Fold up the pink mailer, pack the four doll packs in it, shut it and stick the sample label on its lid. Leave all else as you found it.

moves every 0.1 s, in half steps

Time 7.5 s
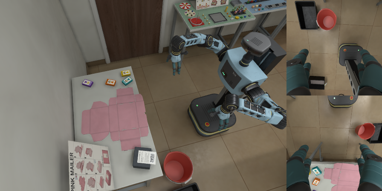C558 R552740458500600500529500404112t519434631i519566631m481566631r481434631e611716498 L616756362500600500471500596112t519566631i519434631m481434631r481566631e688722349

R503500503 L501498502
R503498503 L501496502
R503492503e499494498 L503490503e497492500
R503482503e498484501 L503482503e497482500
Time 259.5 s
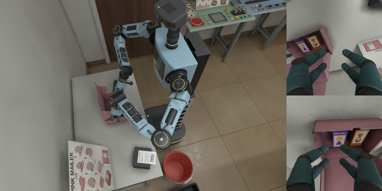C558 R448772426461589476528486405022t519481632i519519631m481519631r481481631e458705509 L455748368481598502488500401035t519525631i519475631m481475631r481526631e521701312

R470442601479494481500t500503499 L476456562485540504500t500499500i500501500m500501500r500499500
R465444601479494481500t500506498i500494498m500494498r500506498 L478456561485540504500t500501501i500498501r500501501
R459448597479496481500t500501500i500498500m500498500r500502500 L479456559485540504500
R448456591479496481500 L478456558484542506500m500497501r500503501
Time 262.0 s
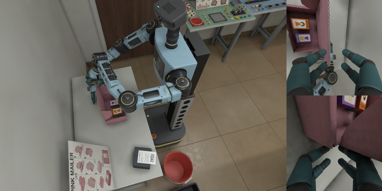C558 R406794417509567426517426435017t519484631i519517631m481517631r481483631e461720489 L420727412464593490410463477035t519526631i519475631m481475631r481525631e482686355

R505496496 L502500496
L503500495
R506496498
hold
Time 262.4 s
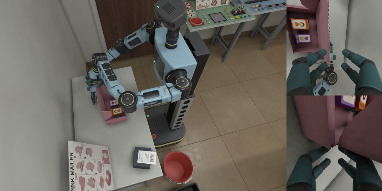C558 R406794416509567426517426435017t519484631i519517631m481517631r481483631e461720489 L420727412464593490410463476035t519526631i519475631m481475631r481525631e482686354

hold
hold
R514496504e495494512 L503504500
R524496506 L504512502t500494500i500506500m500506500r500494500
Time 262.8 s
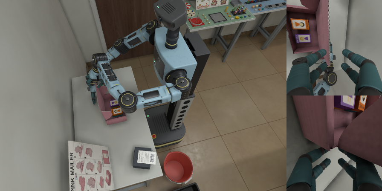C558 R407794416509567426517426435017t519484631i519517631m481517631r481483631e461720490 L419728412464593490410463476035t519525631i519475631m481475631r481525631e482686354

R525498508 L507528502t500495499i500505499m500504499r500495499
R521498506 L507544502t500487496i500520494m500519494r500480494
R517498504 L506556500t500495500i500505500m500504500r500495500
R513498502 L504556499i500503501m500502501r500497501e503518497
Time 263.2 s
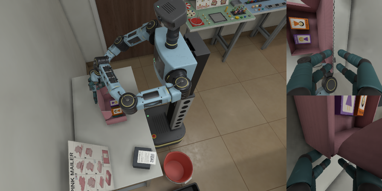C558 R410794417509567426517426435017t519484631i519517631m481517631r481483631e461719496 L420736412464593490410463476013t519516630i519487629m481486629r481513629e482690354

L504540499t500500502i500499503m500499503r500501503e503514497
Lt500496499i500506498m500506499r500494498e502506499
Lt500484493i500525488m500524489r500476488
Lt500481491i500528484m500528485r500472484
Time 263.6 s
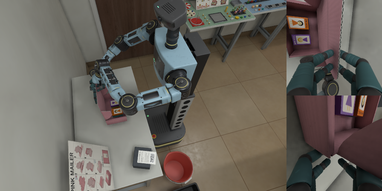C558 R411794418509567426517426435017t519484631i519517631m481517631r481483631e461719496 L420740412464593490410463476003t519511629i519492629m481491629r481508628e483691354

Lt500479488i500531478m500531478r500469478
R504498499 Lt500479487i500532476m500532476r500467475
Li500531476m500532476
Li500530477
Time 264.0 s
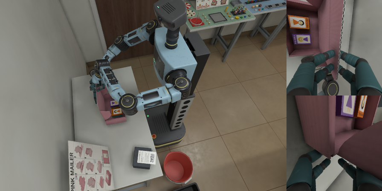C558 R411794417509567426517426435017t519484631i519517631m481517631r481483631e461719497 L420740412464593490410463476000t519508628i519495627m481493628r481506628e483691354

hold
L504498499498500504500
L514498501494500515500
L524500503492498528500
L534502506491500536500
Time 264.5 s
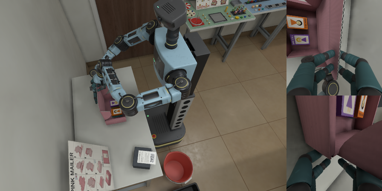C558 R411794417509567426517426435017t519484631i519517631m481517631r481483631e461719497 L422740412457590488413456477000t519508628i519495627m481493628r481506628e483691352

L536504509490500537500
L536506509488500539500
L533508508488500539500
L533510508488500539500
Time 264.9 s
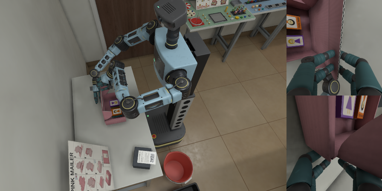C558 R411794417509567426517426435017t519484631i519517631m481517631r481483631e461719497 L427741414437576483427435481000t519508628i519495627m481493627r481507628e484692350

L533512508490500540500
L533514508490498540500m500531477r500467474
L532516507488498539500
L531520508488500539500
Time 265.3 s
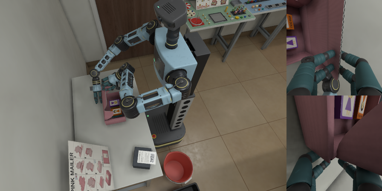C558 R411794417509567426517426435017t519484631i519517631m481517631r481483631e461719497 L433743415421557479445418485000t519509628i519495627m481494627r481507628e484695353

L529524507488500539500
L529530507488500539500
L526538506488498539500i500529478m500530479r500466473
L525550508488498539500
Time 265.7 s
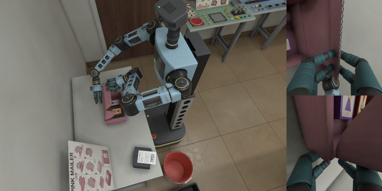C558 R411794417509567426517426435017t519484631i519517631m481517631r481483631e461719496 L438746416409535476467406491000t519508628i519495627m481494627r481507628e483700359

Rt500499500 L519554507488500536500
L512542505491500523500
Lt500485492i500524484m500524484r500473482
Lt500496498i500509495m500509495r500491495
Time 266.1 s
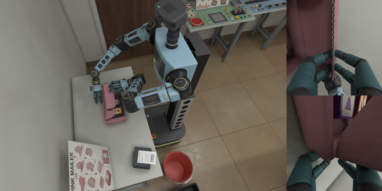C558 R411794417509567426517426435018t519483631i519517631m481517631r481483631e461719496 L441752417405517475483402495000t519506626i519494628m481493628r481506627e484706365

Lt500502501i500500499m500500499r500502501
Lt500504501i500498500m500498500r500504501
Rt500500499 Lt500505501i500496500m500496500r500505501
Lt500514502i500485501m500485501r500514501
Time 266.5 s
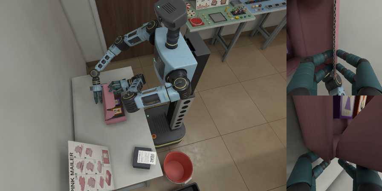C558 R411794417509567426517426435018t519483631i519517631m481517631r481483631e461719496 L441753417405517475484401495004t519512628i519492628m481491628r481512629e484706366

Lt500517502i500485502m500485502r500516501
Lt500517502i500487502m500487502r500515501
Rt500500501 L502502499t499512502r500511501
Lt499505501i500499501m500499501r500504501
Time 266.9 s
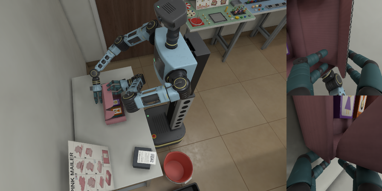C558 R411794417509567426517426435018t519483631i519517631m481517631r481483631e461719496 L440753417405517475483402496038t519532631i519477630m481477630r481531631e484706366

Lt500490499i500511498m500512498r500486498
Lt500476494i500527490m500527490r500467490
Lt500467488i500538478m500538478r500454478
Lt500477491i500528483m500528483r500464482
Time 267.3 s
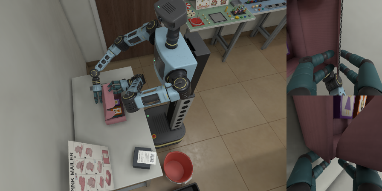C558 R411794418509567426517426435018t519483631i519517631m481517631r481483631e461719496 L441753417405517475483402496000t518513626i519498624m481498624r481512626e484706366

Lt500490497i500513494m500513494r500480492
L502500499t500497501i500504500m500504500r500489498
L502496499t500501503i500499503m500499503r500495501
Rt500501499 L496488495t500503503i500497503m500497503r500499501
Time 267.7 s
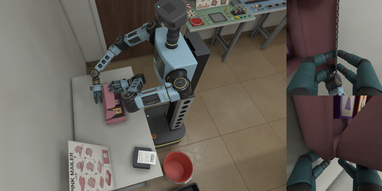C558 R411794417509567426517426435018t519483631i519517631m481517631r481483631e461719496 L441753418405517475483402495000t518513628i519497625m481497626r481512628e484706366

L489480493500500497500t500504502i500495503m500495503r500501501
L484478493500500494500i500493503m500493503r500502501
L481478493502500493500t500503500i500493502m500493502r500502500
Rt500500501 L477480491500500494500t500502500i500494502m500494502r500502500
